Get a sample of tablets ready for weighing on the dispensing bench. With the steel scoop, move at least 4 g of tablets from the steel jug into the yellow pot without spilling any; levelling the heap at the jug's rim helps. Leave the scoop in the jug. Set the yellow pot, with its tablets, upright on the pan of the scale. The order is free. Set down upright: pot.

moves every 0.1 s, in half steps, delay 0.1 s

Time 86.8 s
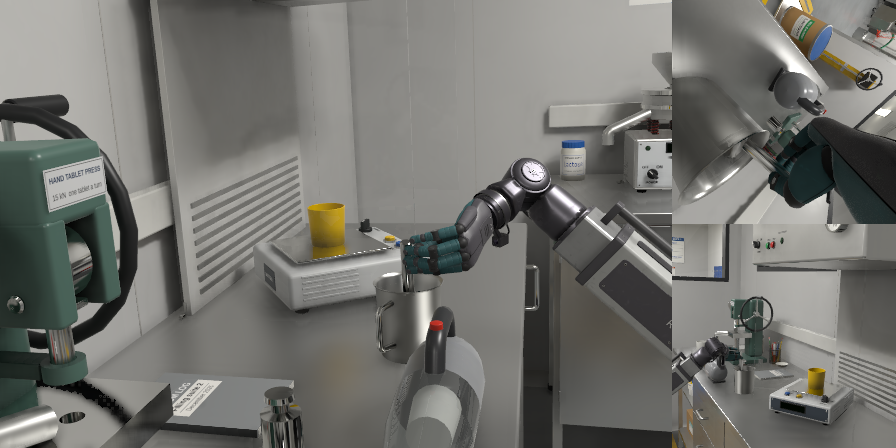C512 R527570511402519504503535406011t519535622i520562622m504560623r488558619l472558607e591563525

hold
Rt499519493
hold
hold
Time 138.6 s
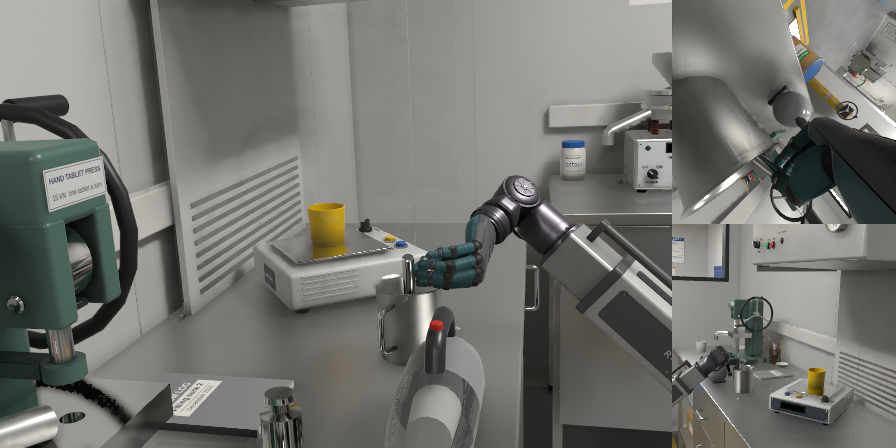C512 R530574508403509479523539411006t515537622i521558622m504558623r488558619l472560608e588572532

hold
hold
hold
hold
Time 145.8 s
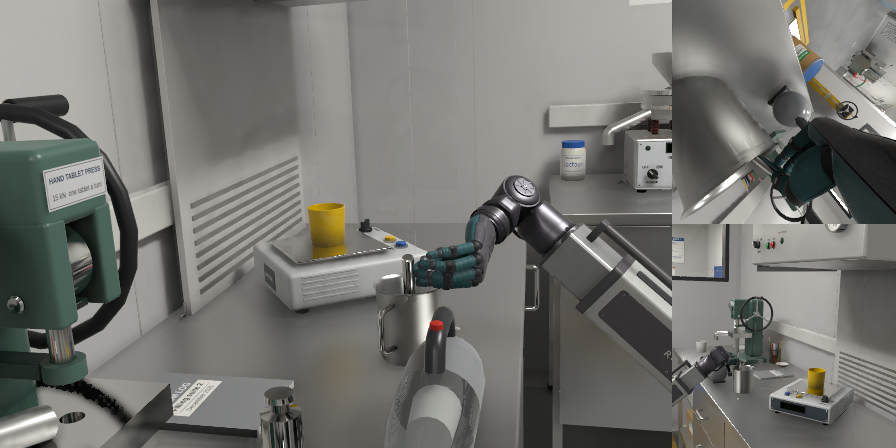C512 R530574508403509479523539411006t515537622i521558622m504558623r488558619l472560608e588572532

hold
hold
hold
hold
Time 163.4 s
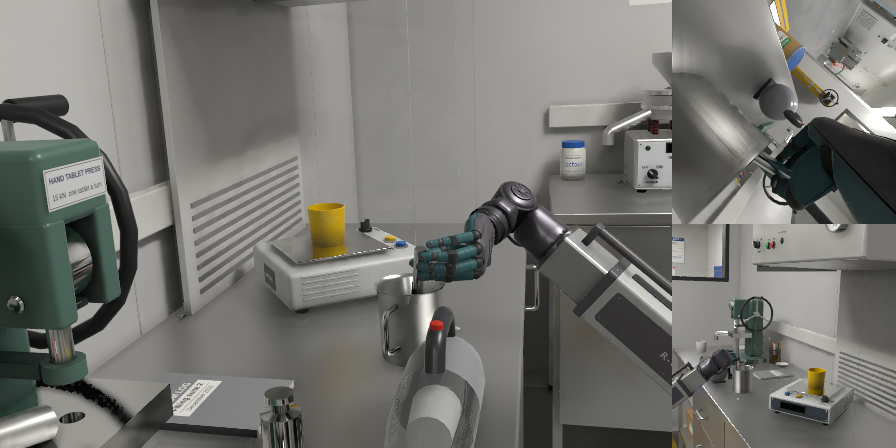C512 R530572508404507474527522406013t514533622i521560622m504561623r488562619l472558608e588574535

R488500488496532498500
R487500490496536498500
R486500492498536499500
R485500494498534499500
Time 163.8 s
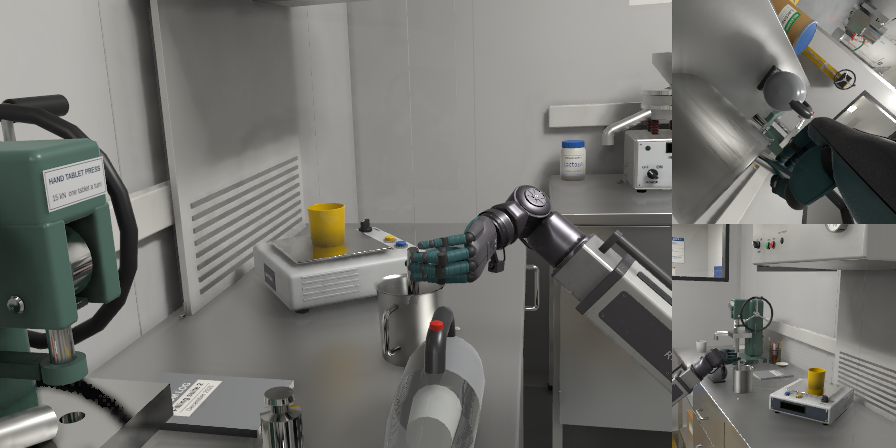C512 R528572507400507496506520402013t514533622i521560622m504561623r487562619l472558608e591575528

R486500492496534500500
R487500494496532500500
R498500499497508501500
R508500501497482501500t505521491i500492498r500496499
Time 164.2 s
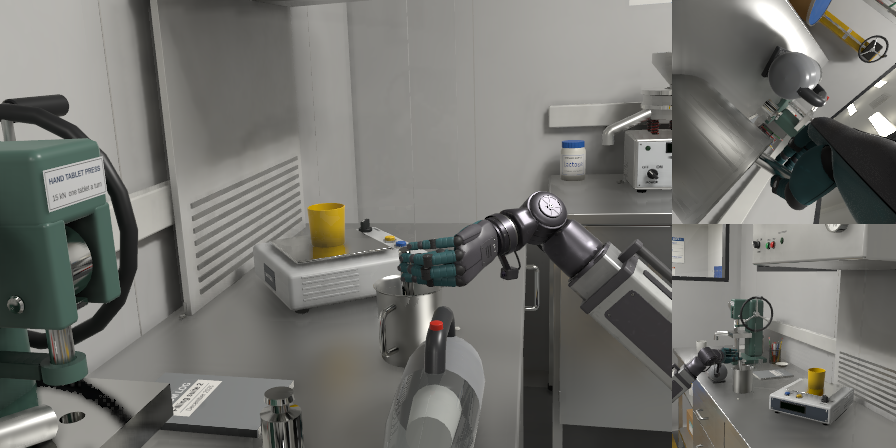C512 R525572507402508517485518403013t514533622i521560622m504561623r487562619l472558608e595576518

R511500505497468501500
R510500507497466501500
R510500507498466499500
R510500507498464499500
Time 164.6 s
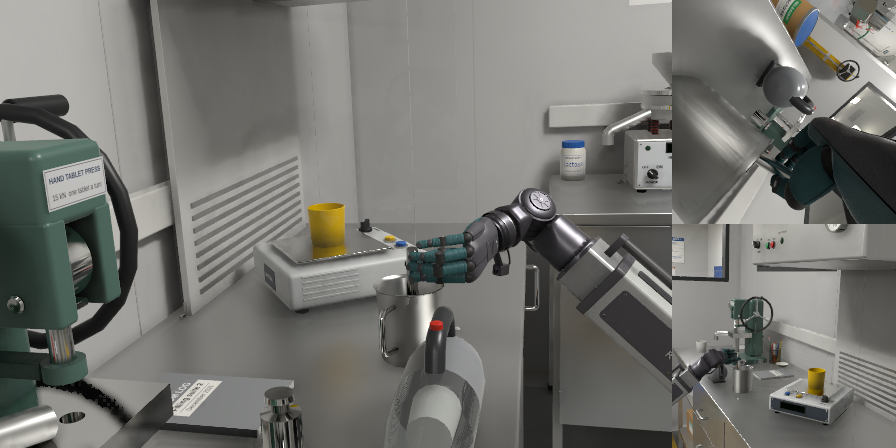C512 R528572508400507495506517402013t514533622i522560622m504561623r487562619l472558608e593576526

R508500508498464499500
R508500508498470499500
R500502500496494498500
R490502493496520498500
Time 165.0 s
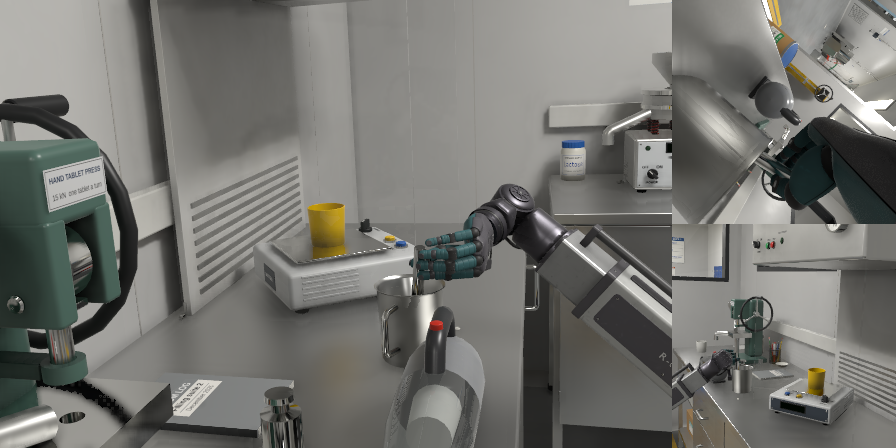C512 R530572509404507473528516405013t515533622i522561622m504561623r487562619l472558608e587575536

R487500490498532499500
R487500490498534499500
R486500492498536499500
R486500492498536499500
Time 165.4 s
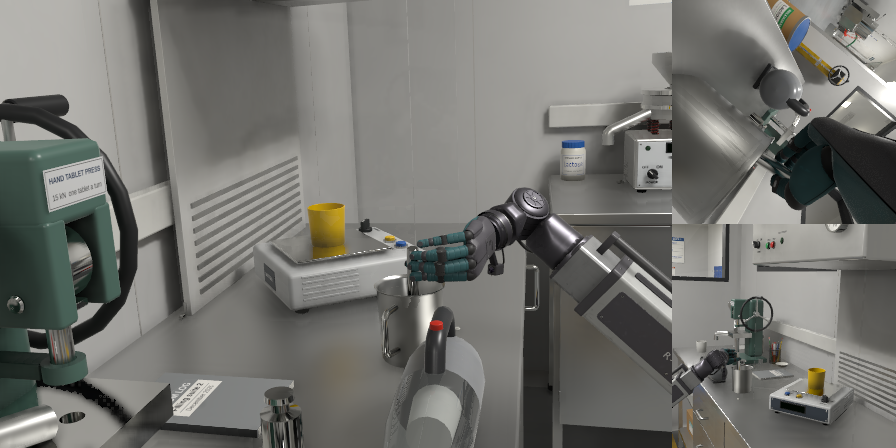C512 R528572508401507491510515402013t514533622i522560622m504561623r487563619l472558608e591576529

R488502493498536499500r501494498
R487500494497534501500
R491500496497522501500
hold
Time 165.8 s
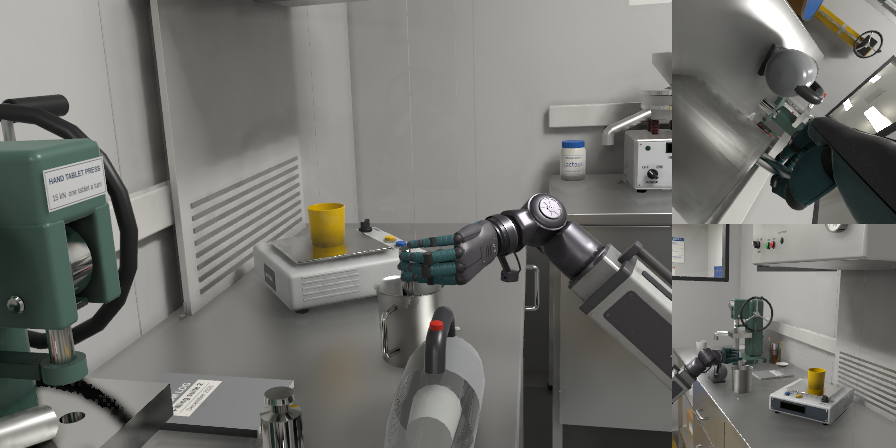C512 R525572507402508518483513402013t514533622i522560622m504561623r488562619l472558608e595577518

hold
hold
hold
hold
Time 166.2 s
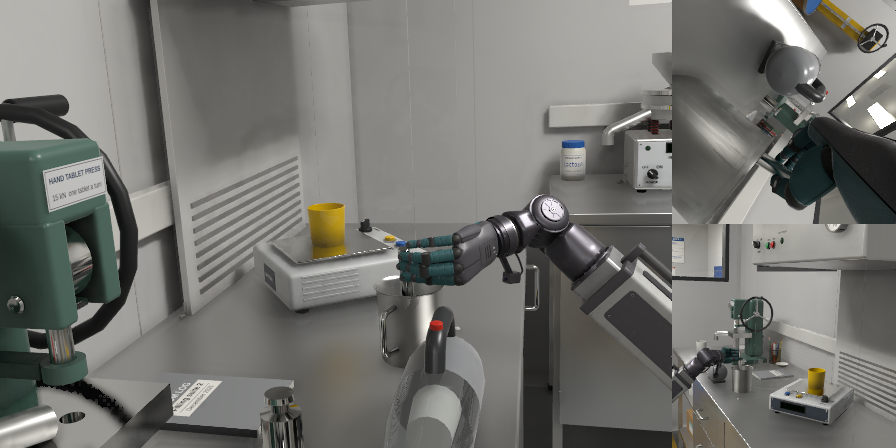C512 R525572508402508519482513403013t514533622i522560622m504561623r488562619l472558608e595577517

hold
hold
Rt506521492m501494498r500495498
hold
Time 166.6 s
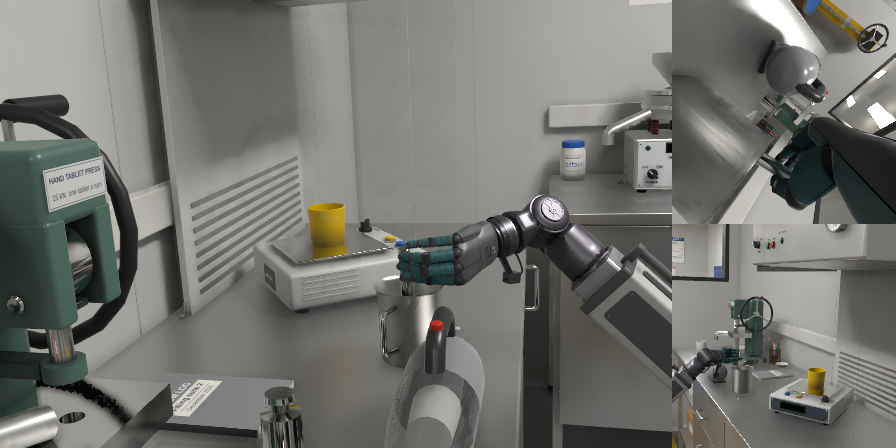C512 R525572508402508519482513403013t515533622i522560622m504561623r488562619l472558608e595577516

hold
hold
R504500500500484500500
R510500502500468500500
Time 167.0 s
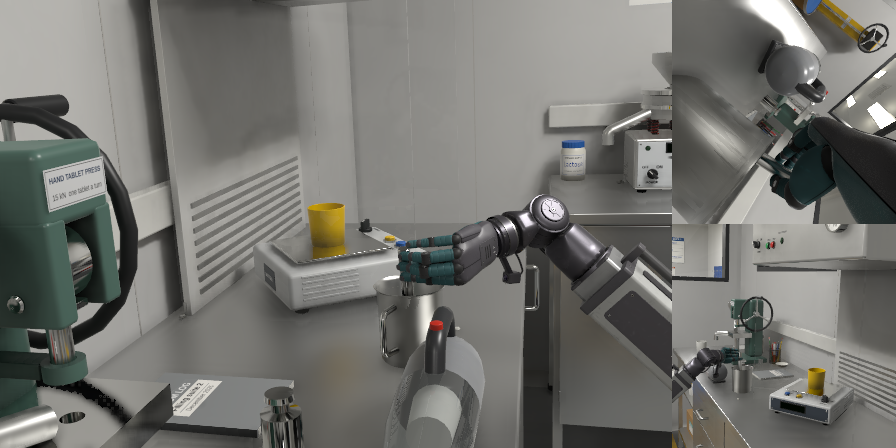C512 R525572507402508518483513402013t515533622i522560622m504561623r487562619l472558608e595577516

R513500506499462502500
R511502505500460500500
R510502507498460499500
R509502509498460499500
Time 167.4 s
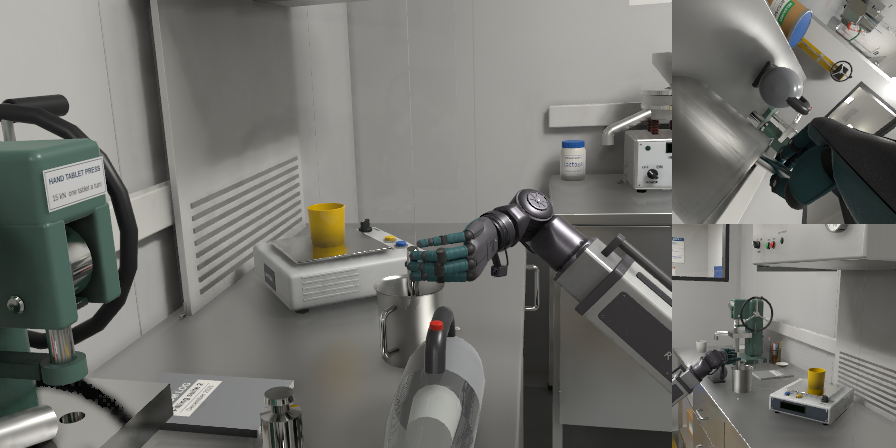C512 R528572507400507495506514401013t515533622i522560622m504561623r487562619l472558608e592577527

R509502509500460500500
R508502508500466500500
R500502500501490498500
R492502492501518498500
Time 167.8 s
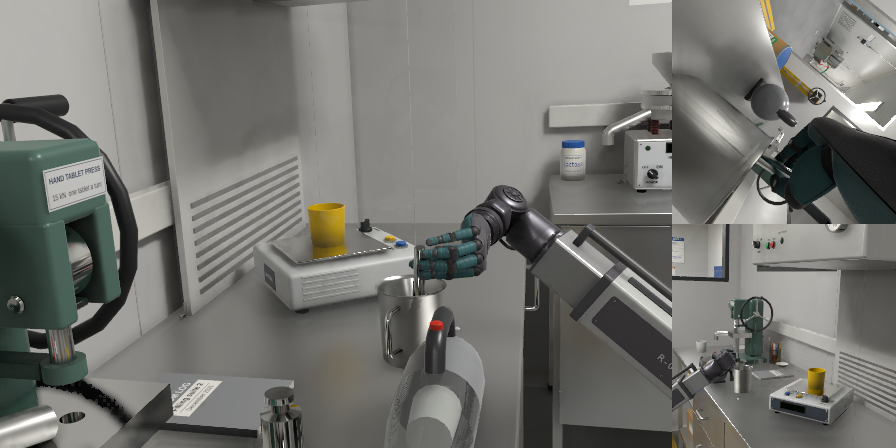C512 R531572508406507467533513407013t515533622i522561622m504561623r487562619l472558608e585576538

R490502487500532500500
R490502487500536500500
R490502489498536499500
R487502490498536499500
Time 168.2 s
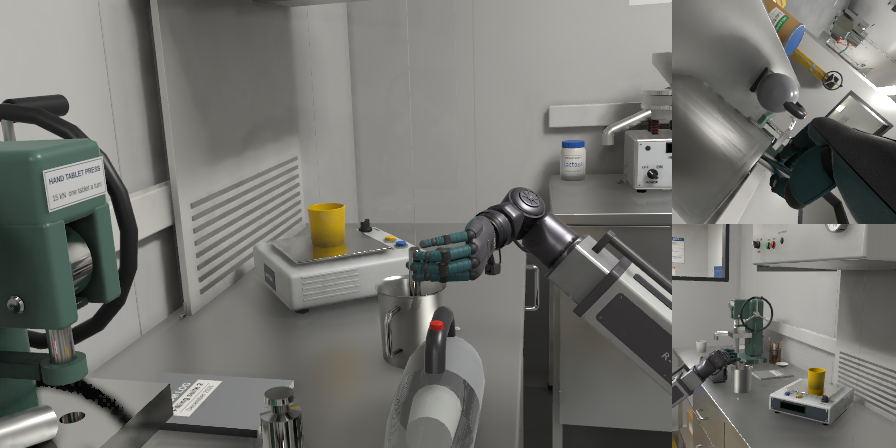C512 R529572507401508486515514402013t515533622i522560622m504561623r487562619l472558608e590576530

R486502492500536500500
R488502493500532500500
R497502497500508500500t505522491m500494497r501497499
R506502501500480500500
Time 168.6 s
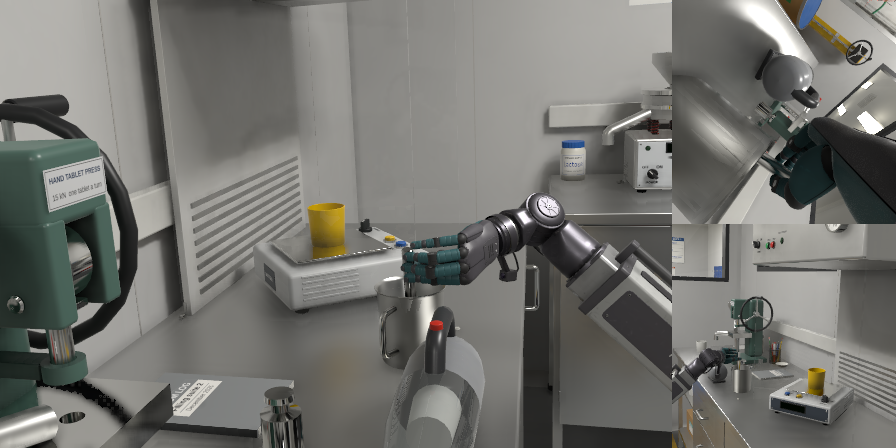C512 R526572506401508511490514401013t515533622i522560622m504561623r487561618l472558608e594577520

R511502505500466500500
R510502507500464500500
R509502509498462499500
R509502509498462499500
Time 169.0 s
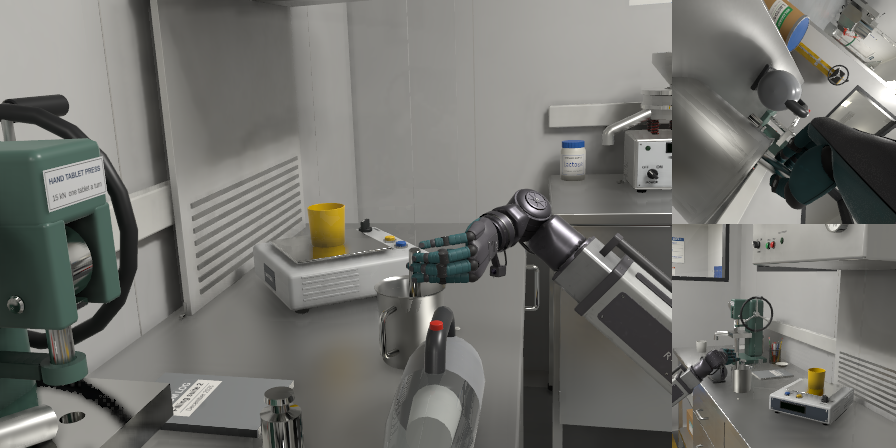C512 R529572506401508488513514402013t515533622i522560622m504561623r488562619l472558608e592577528

R509500509500462500500
R508500508500468500500
R500502500498492499500
R491502491498520499500
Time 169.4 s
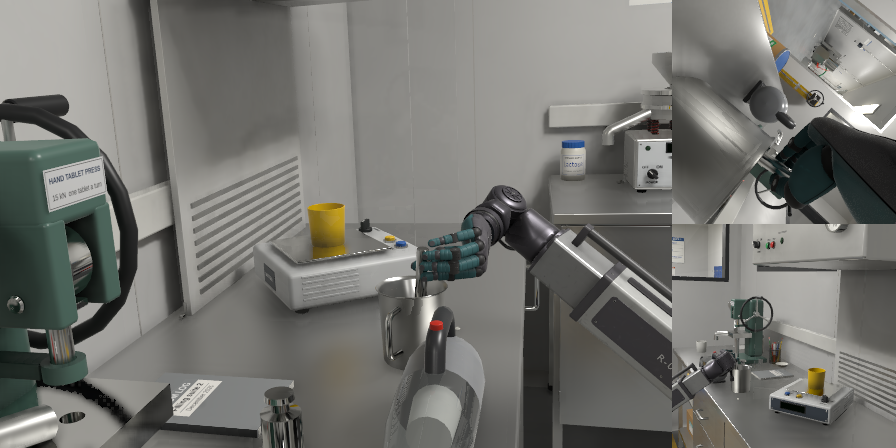C512 R531572508407507465535513407012t516534622i522561623m504561623r488562618l472558608e585576538

R489500486500534500500
R486502487501538498500
R485502489498538499500
R484502491498538499500t504521491i499490497r500498500
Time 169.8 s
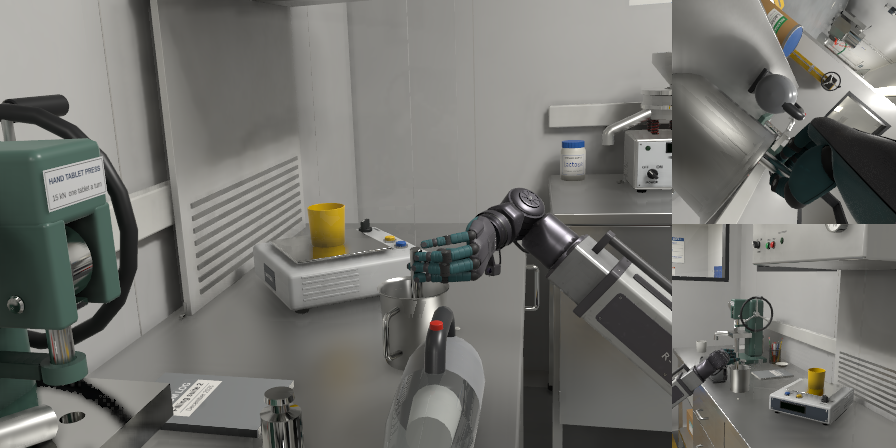C512 R529572506401508488513513402012t516534622i522561622m504561623r488561618l472558608e590576530

R486504492500538500500
R485504494500536500500
R491502496500524500500
hold
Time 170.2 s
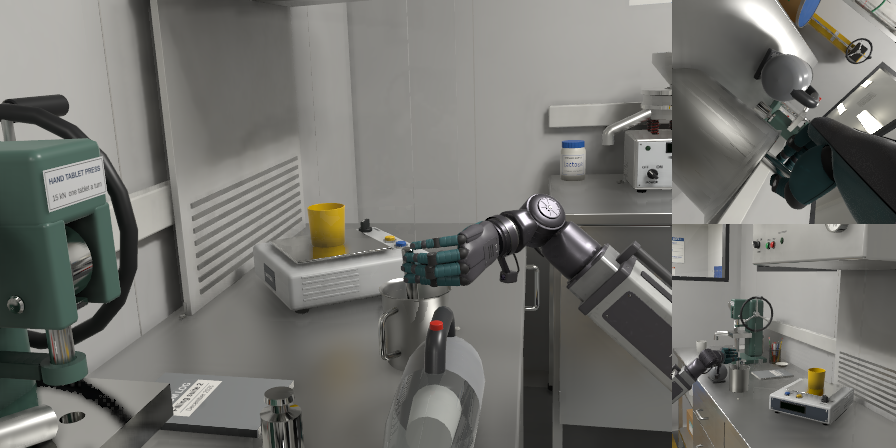C512 R526572506401508511491512401012t515534622i521561622m504561623r488560619l472558608e594578519

hold
hold
hold
hold
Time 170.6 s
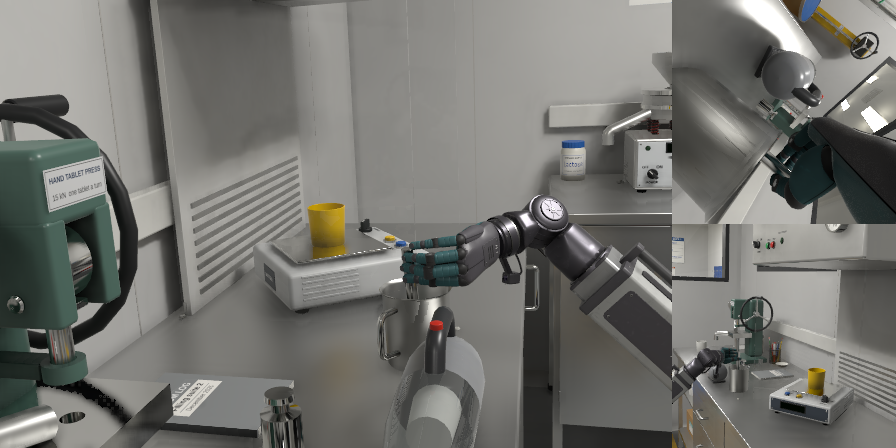C512 R526572506401508515487512402012t515534622i521561622m504561623r488560619l472558608e595578517

hold
hold
hold
hold
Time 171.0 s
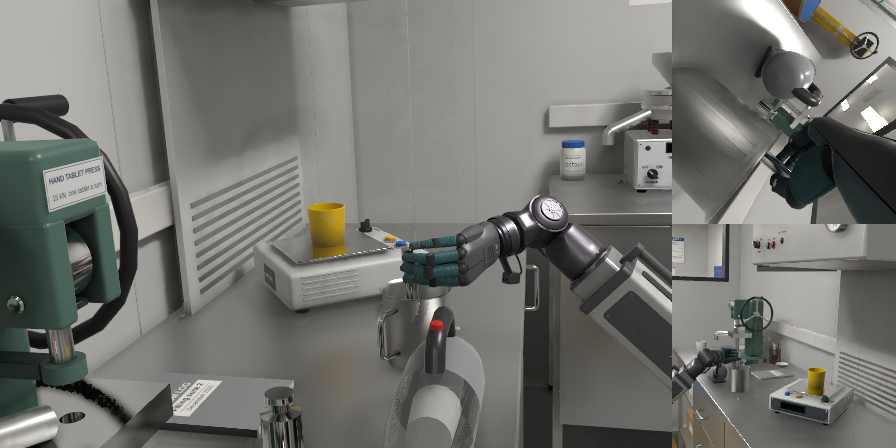C512 R526572506401508515487512402012t515534622i521561622m504561623r488560619l472558608e595578517

hold
hold
hold
hold
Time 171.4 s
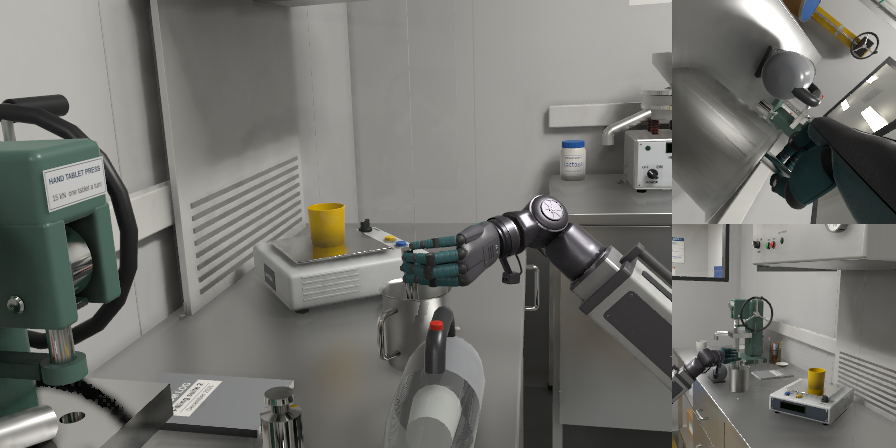C512 R526572506401508515487512402012t515534622i521561622m504561623r488560619l472558608e595578517

hold
hold
hold
hold
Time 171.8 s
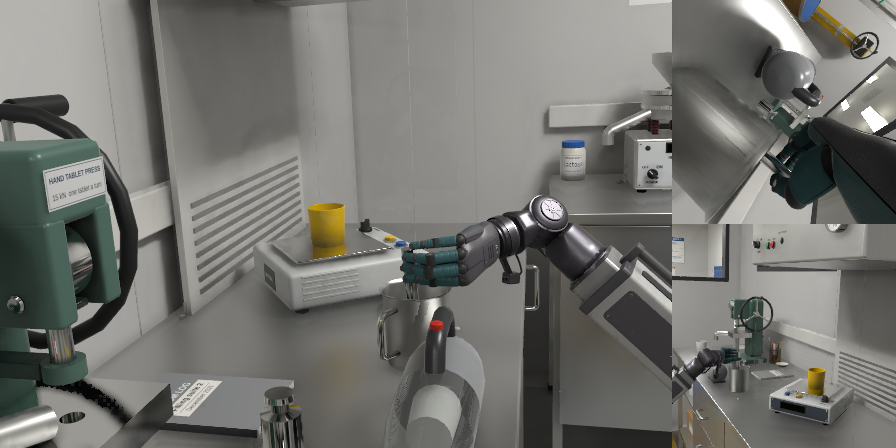C512 R526572506401508515487512402012t515534622i521561622m504561623r488560619l472558608e595578517

hold
hold
hold
hold
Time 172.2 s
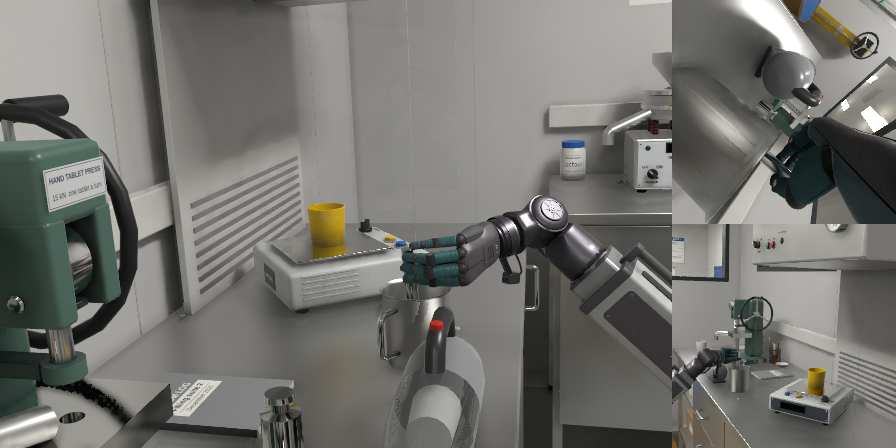C512 R526572506401508515487512402012t515534622i521561622m504561623r488560619l472558608e595578517

hold
hold
hold
hold
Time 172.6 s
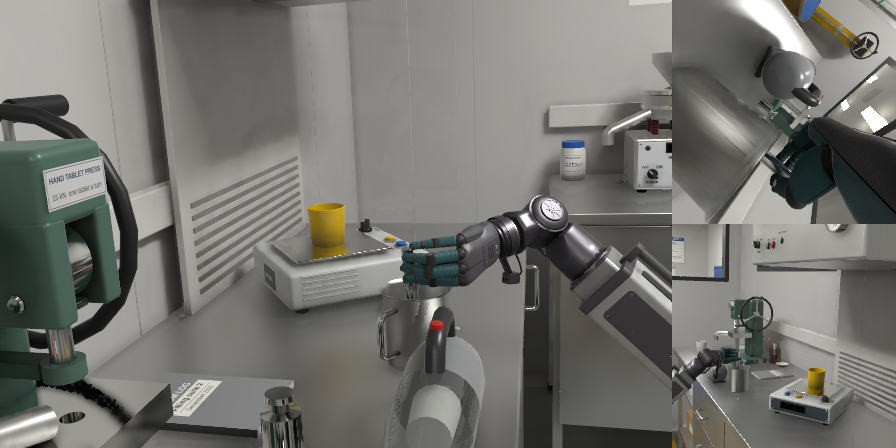C512 R526572506401508515487512402012t515534622i521561622m504561623r488560619l472558608e595578517

hold
hold
hold
hold
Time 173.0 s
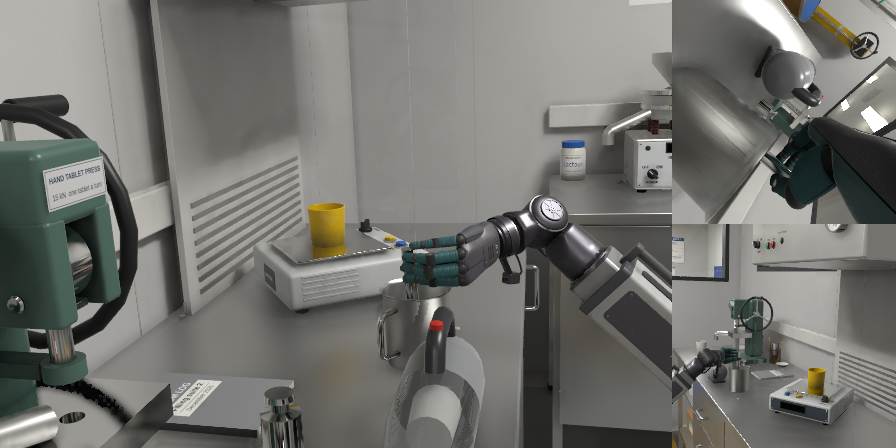C512 R526572506401508515487512402012t515534622i521561622m504561623r488560619l472558608e595578517

hold
hold
hold
hold
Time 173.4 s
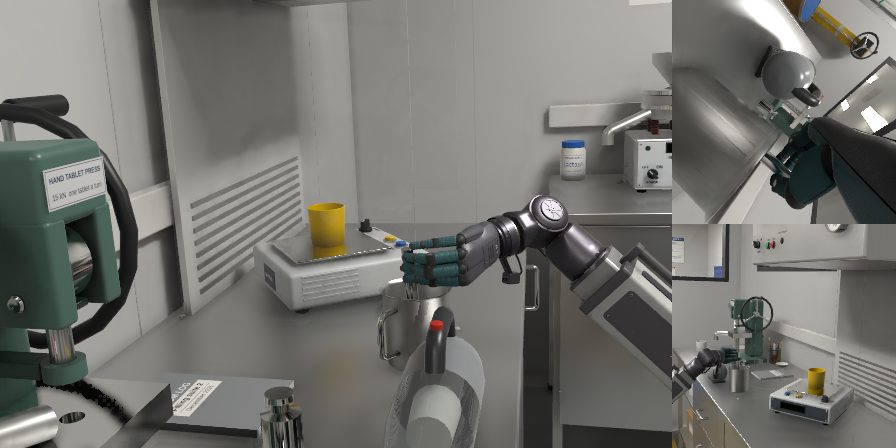C512 R526572506401508515487512402012t515534622i521561622m504561623r488560619l472558608e595578517

hold
hold
hold
hold
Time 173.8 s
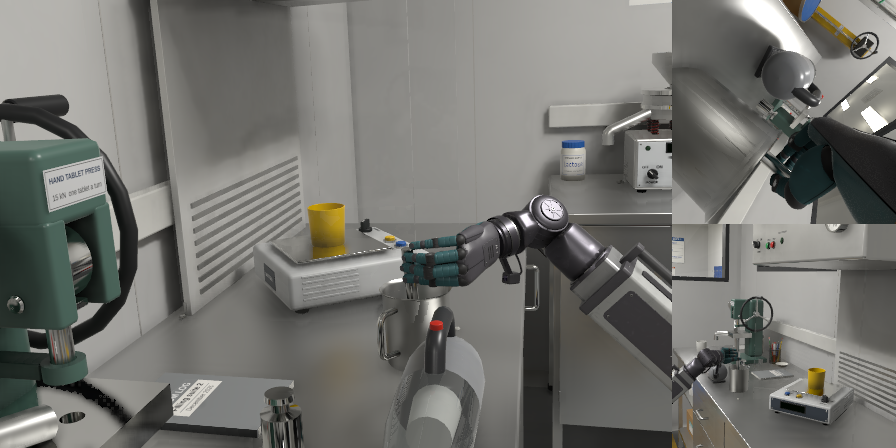C512 R526572506401508515487512402012t515534622i521561622m504561623r488560619l472558608e595578517

hold
hold
hold
hold
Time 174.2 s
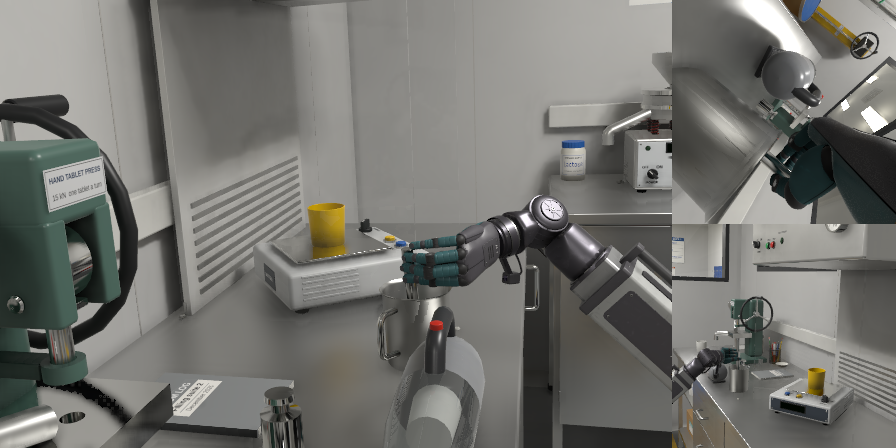C512 R526572506401508515487512402012t515534622i521561622m504561623r488560619l472558608e595578517

hold
hold
hold
hold
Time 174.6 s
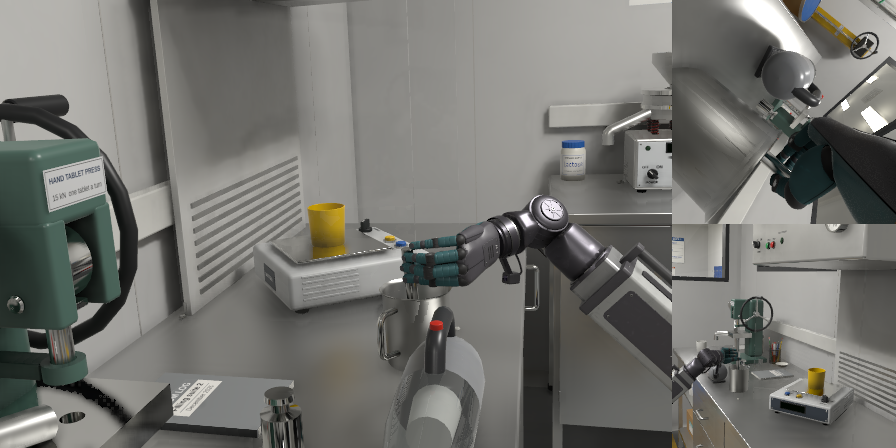C512 R526572506401508515487512402012t515534622i521561622m504561623r488560619l472558608e595578517

Rt505522490m500495498
hold
hold
hold
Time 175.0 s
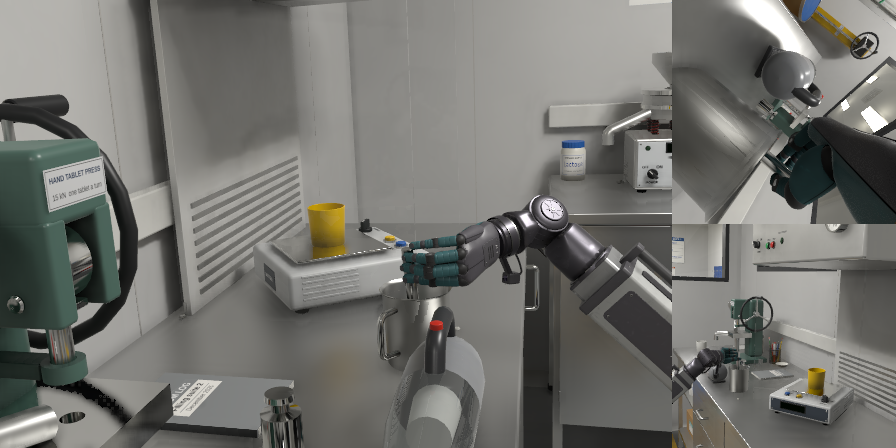C512 R526572506401508515487512402012t515534622i522561622m504561623r488561619l472558608e595578517

hold
hold
hold
hold
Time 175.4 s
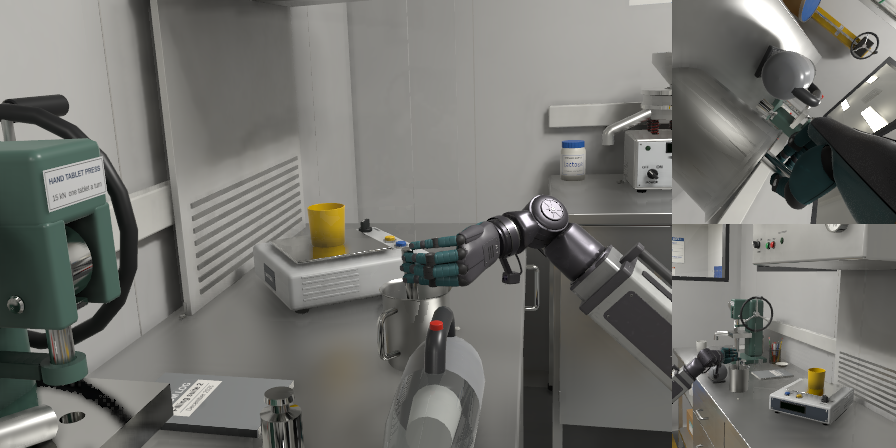C512 R526572506401508515487512402012t515534622i522561622m504561623r488561619l472558608e595578517

hold
hold
hold
hold
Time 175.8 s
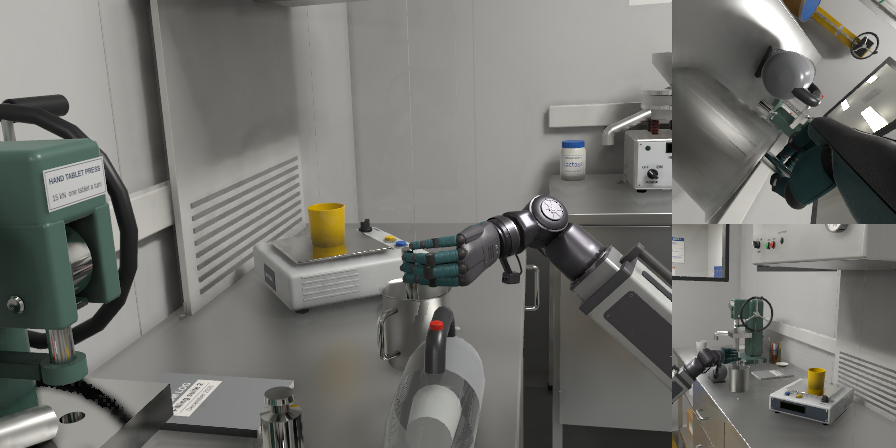C512 R526572506401508515487512402012t515534622i522561622m504561623r488561619l472558608e595578517

hold
hold
hold
hold
